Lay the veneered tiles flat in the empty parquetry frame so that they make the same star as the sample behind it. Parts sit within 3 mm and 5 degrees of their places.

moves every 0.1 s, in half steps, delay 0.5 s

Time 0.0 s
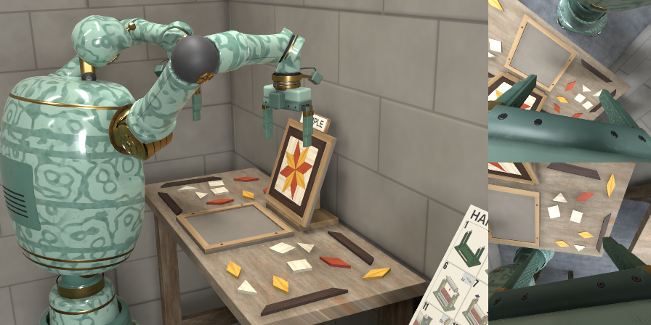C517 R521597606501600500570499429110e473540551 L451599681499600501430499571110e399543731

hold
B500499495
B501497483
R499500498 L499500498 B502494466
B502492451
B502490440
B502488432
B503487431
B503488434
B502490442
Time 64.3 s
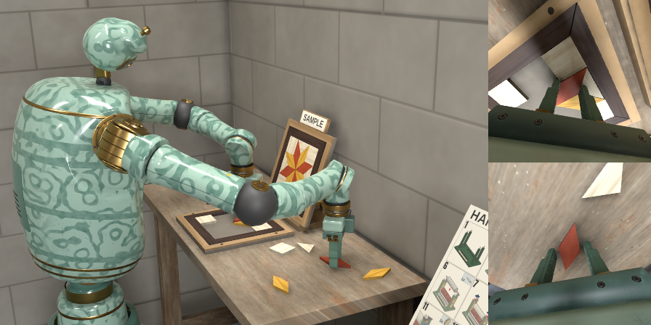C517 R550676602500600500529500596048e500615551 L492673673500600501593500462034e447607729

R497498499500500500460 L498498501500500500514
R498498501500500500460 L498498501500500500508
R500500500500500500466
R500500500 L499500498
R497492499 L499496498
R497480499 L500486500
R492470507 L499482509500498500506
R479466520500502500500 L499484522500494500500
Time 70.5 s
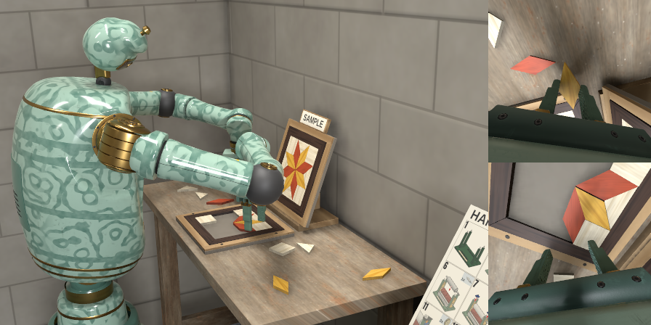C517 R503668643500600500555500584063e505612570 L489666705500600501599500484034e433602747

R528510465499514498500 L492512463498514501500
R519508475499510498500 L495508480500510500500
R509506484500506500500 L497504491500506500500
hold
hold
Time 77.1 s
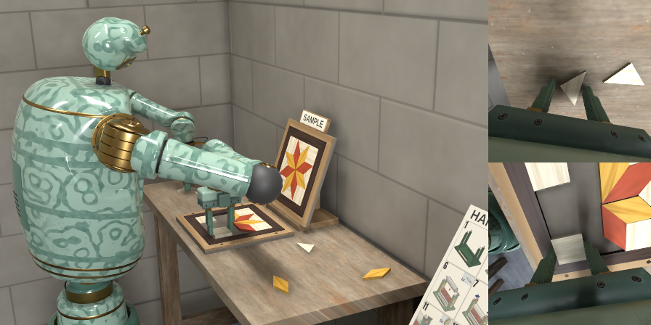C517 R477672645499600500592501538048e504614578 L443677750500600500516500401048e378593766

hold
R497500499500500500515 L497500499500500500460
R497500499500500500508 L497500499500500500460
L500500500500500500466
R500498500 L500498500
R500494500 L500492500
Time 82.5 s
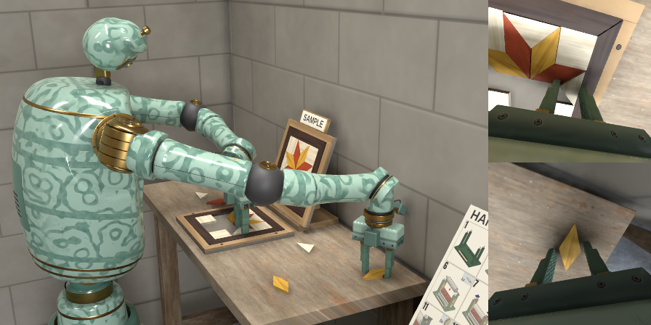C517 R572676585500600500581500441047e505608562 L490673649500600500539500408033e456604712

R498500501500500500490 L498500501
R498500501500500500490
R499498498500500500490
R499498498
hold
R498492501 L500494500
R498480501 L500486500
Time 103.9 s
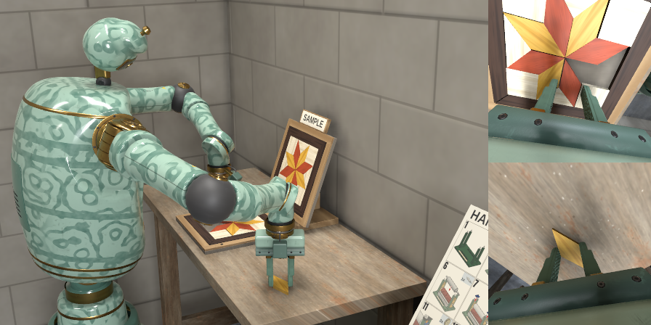C517 R514676576500600500600500494034e479599516 L475673673499600500408499461042e445594736

R460474581500466500500 L484490552500502500500
R455486591500466500500 L483492556500502500500
R453496598500466500500e559514573 L482496559500502500500
R454500600500466500500 L480498560500502500500
R452498601500464500500 L481498561502502499500
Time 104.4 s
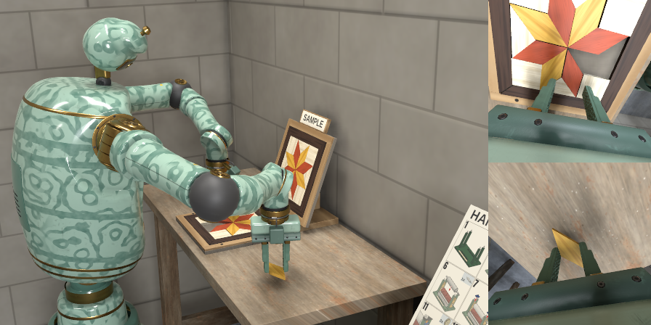C517 R510668585500600500600500509034e483598519 L473670679499600499408499462048e441591741

R451498599500466500500 L482498559502502499500
R453498598500466500500 L482498559500502500500
R454498600503466501500 L480500560500502500500
R452498601503466501500 L480500560
R452498601502466499500 L482500559503502501500
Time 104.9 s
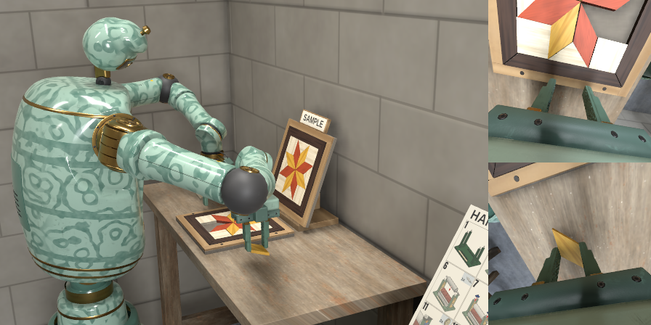C517 R498666610500600500592500540034e497603539 L468669695500600499407500463048e429589751

R454500600500464500500 L482498559
R454500600500466500500 L480500560500502500500
R454502594502466499500 L481502561500502500500
R459508584502466499500e483524588 L483506561
R468514566503468501500 L483508555502502499500
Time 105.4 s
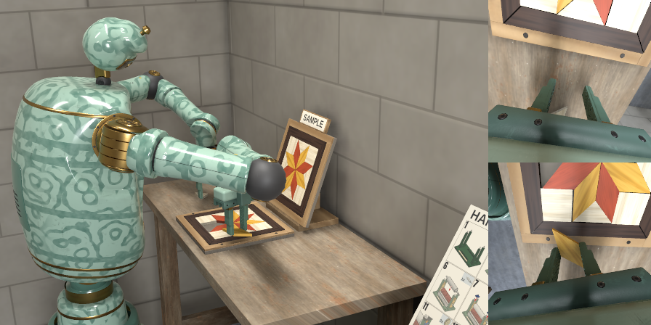C517 R486666637500600500575500567034e506606568 L464669710500600500406500465048e416587759

R478514548503470501500 L484510546
R487512530502476499500 L489508535
R493508517502482499500 L492506526500502500500
R496504508500490500500 L494504515
R499500503500496500500 L498502505
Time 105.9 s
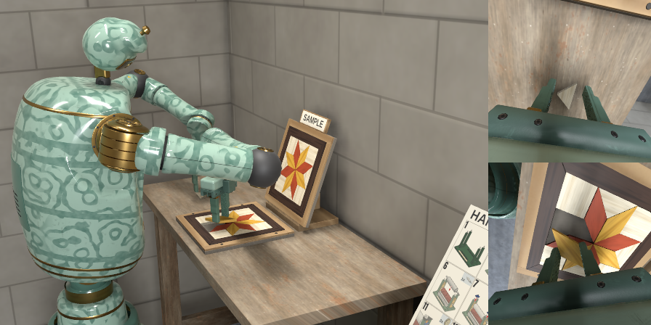C517 R475668660500600499551501586034e503610594 L459670726500600500406500467048e403587763

L498500501
hold
hold
hold
R497502499 L500510500
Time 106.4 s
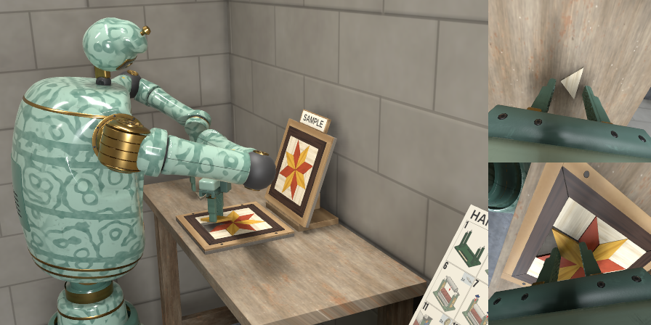C517 R473670665500600500538500593034e501612599 L457671732500600499405500468048e399588764

R497506499 L499520498
R497508499500502500500 L499522498
R500508500 L500516500
R500506500 L500510500
R500506500 L500506500
R500504500
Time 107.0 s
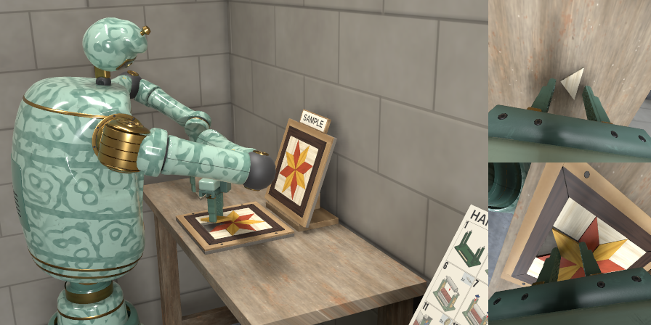C517 R473670664500600500538500593034e501613599 L457674732500600500405500468048e399589764

R500504500 L499500498
hold
R500500500
hold
hold
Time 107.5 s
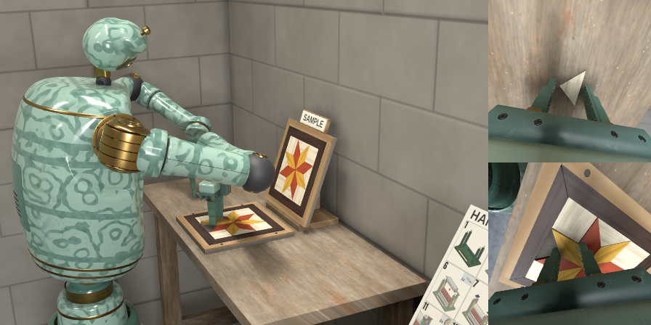C517 R473672665500600500539500592034e501614599 L457677732500600500405500468048e400590764

hold
R500498500500500500514 L500500500500500500460
R500498500500500500508 L500500500500500500460
L500498500500500500460
L497498499500500500490
R497496499 L497492499500500500490
R497486499 L499480498500500500490
R505482490500500500540 L501470489
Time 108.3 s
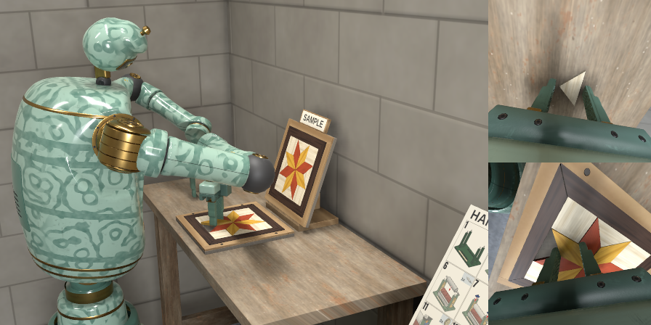C517 R473673665500600500539500592041e501614599 L457677732500600500405500468034e400590764

R514484474500500500540 L503468472501498502500
R525486456500500500540 L508468449e533484491
R533488440500500500528 L512468428500498500500e546482486
R539488428 L511474409500498500500
R542490420 L513484396500498500500
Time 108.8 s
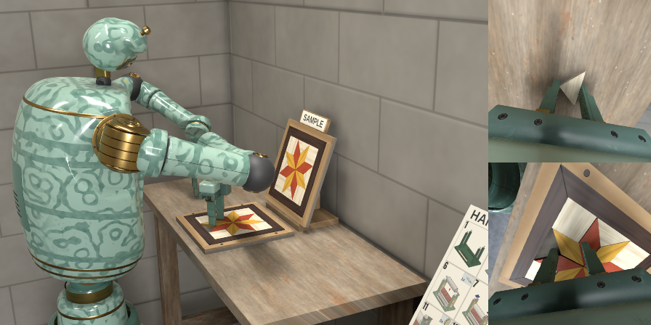C517 R473671665500600500539500592042e502613598 L457674732500600500405500468034e399589764

R546486417 L516494391500496500500
R548484416e500492401 L514498387
R546480417 L513500388
R545478415 L513500388497498499500
R546478417 L514500387
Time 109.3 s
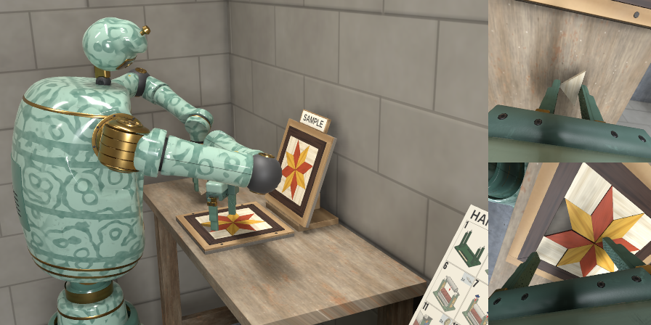C517 R481668650500600500539500592110e505610580 L460667715500600500406500466034e413586760

R546478417 L515500389498498501500
R546476417 L515504396500498500500
R544476417 L513510407
R541476423 L508514425499498498500
R536478433 L507514445497498499500
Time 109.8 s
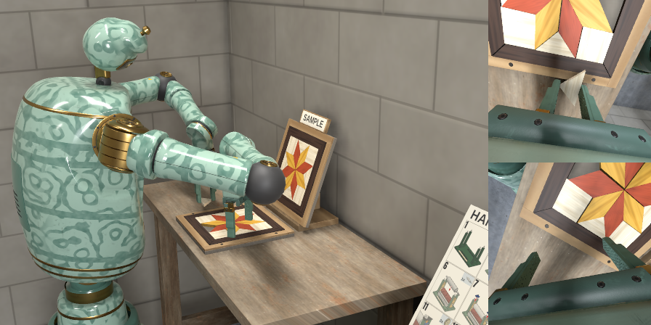C517 R493663628500600500539500592110e503606555 L463666686500600500407500464034e436589746

R531482447 L505510465497498499500
R519488464 L502506482
R512494479 L499504492
L499502498
R499498498
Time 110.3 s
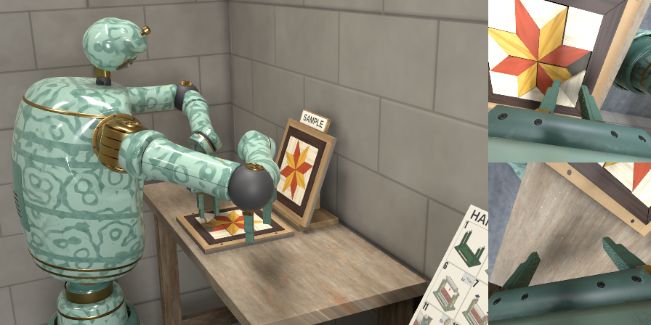C517 R505657607500600500539500592110e495600534 L467669662500600501407500462034e450594728

hold
hold
R500500500
hold
hold
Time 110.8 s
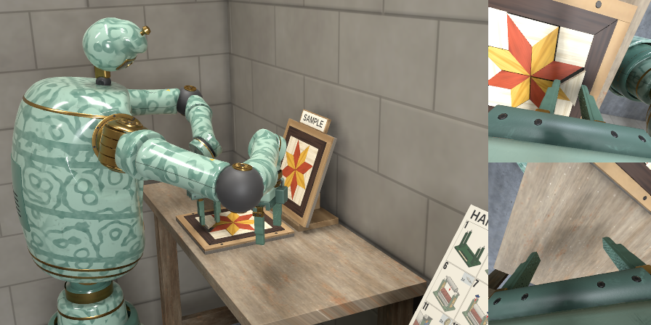C517 R509655600500600500539500592110e493599530 L467670658500600500408500462034e451595726

hold
L500502500
L500506500498500501500
L500508500
L500508500
L498506501
L498506501
L498504501
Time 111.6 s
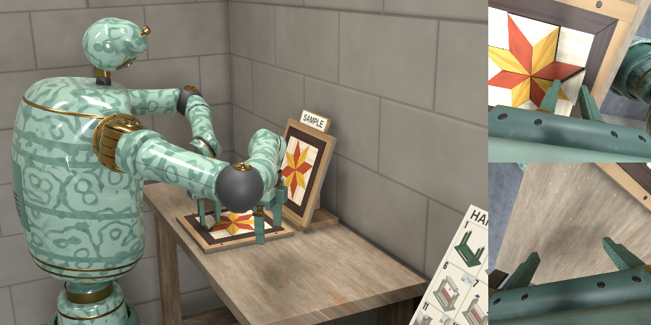C517 R509655600500600500539500592110e493599530 L467671658500600499408500462034e451596726

hold
L499500498
hold
hold
L498500501
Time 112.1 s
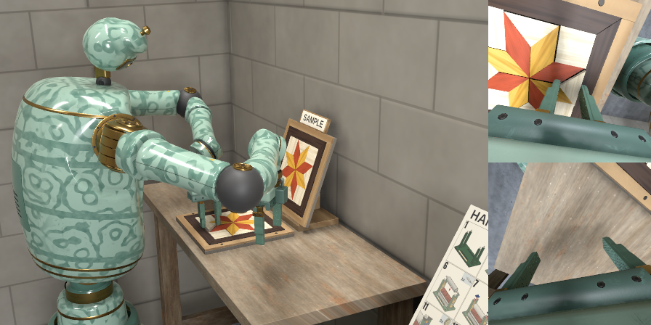C517 R509655600500600500539500592110e493599530 L468673658500600499408499462034e451597726

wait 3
L500500500500500500514
L500500500500500500508
hold
L497498499
L497494499
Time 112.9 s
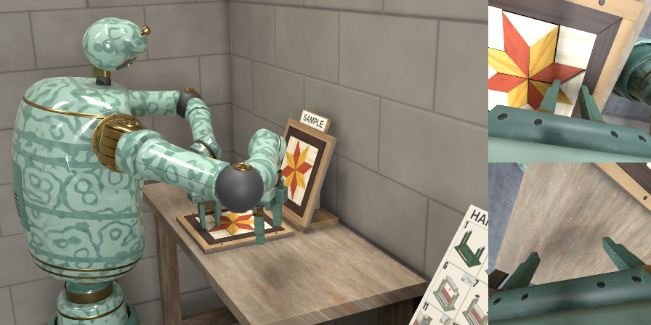C517 R509655600500600500539500592110e493599530 L467673658500600499408499462034e451597726

L498486501
L506476498500500500540
L517466494500500500540
L528452490502500499540
L534438488502500499533
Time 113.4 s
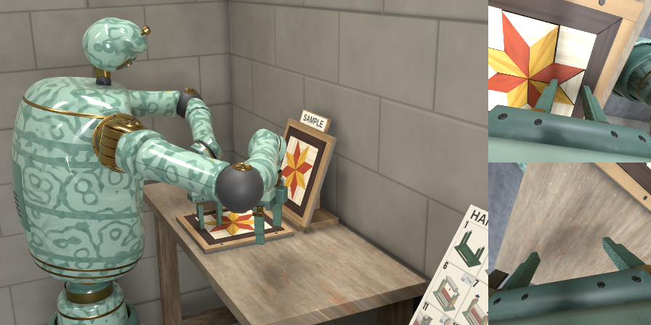C517 R509655600500600500539500592110e493599530 L467673658500600499408499462042e451597726

L538424487500500500500
L538414487
L534414488
L528422490
L521438493
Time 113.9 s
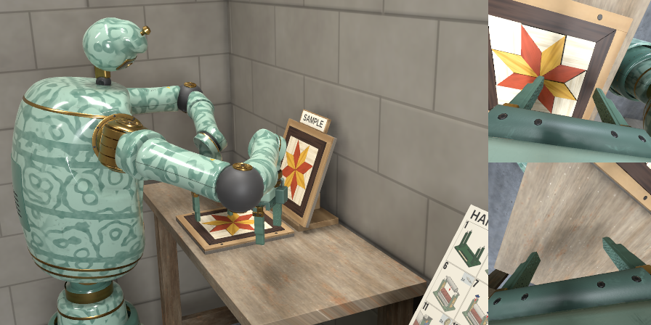C517 R509655600500600500539500592110e493599530 L473662656500600500408500462110e452590724

L515456495
L509474497502500499500
hold
hold
hold
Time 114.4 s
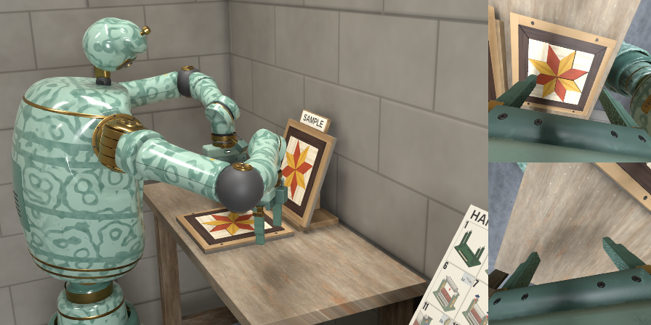C517 R509655600500600500539500592110e493599530 L481642654500600499408499461110e453578720

hold
hold
hold
hold
hold
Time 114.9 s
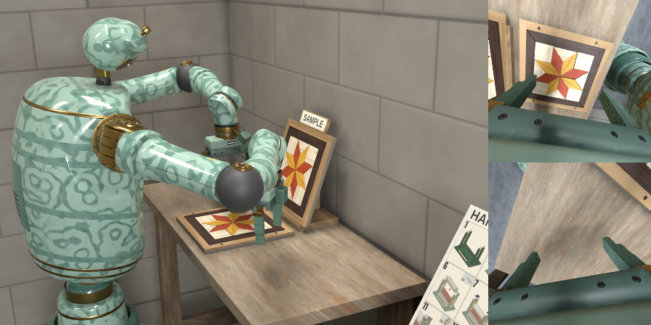C517 R509655600500600500539500592110e493599530 L482639653500600500408500461110e453575719

hold
hold
hold
hold
hold
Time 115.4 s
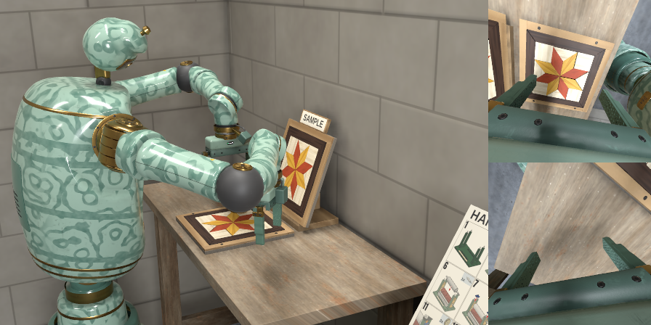C517 R509655600500600500539500592110e493599530 L482639653500600500408500461110e453575719

done
